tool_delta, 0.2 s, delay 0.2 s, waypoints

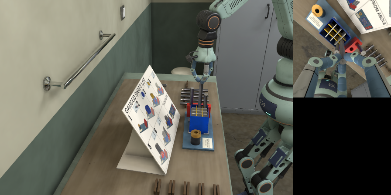R 224 503 1085, -3 100 -1, -10 0 99, 9, tips 0 -10 146, 11 6 146, -13 8 146. Base. Camera 750, -1 47 88, 100 3 0

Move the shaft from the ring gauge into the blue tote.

R498501567500500500502t500521487i474485481m525485481 B501500500
